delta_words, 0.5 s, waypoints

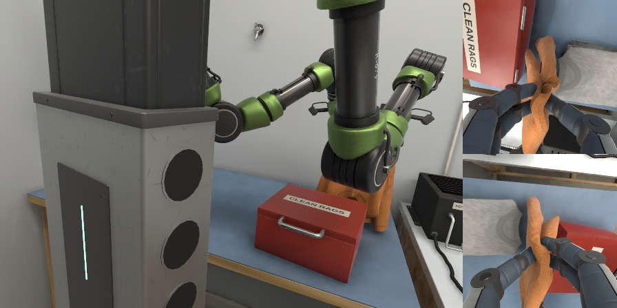R 438 166 748, -14 98 -10, -22 -13 -97, 2, tips 0 -9 146, 12 9 147, -12 11 147. L 330 166 795, 11 97 -21, 40 15 90, 3, tips 0 9 145, 12 -11 146, -12 -10 147. Base. Camera 397, 2 25 97, 100 -7 0

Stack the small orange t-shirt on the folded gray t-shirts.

R right 60 down 133 away 133 tipaway 1 cw 3 tipright 1 close 1t500527485i500478489m500481491 L right 59 down 134 away 133 tipaway 2 tipright 1 close 3t500474485i500519491m500520490 B500500500
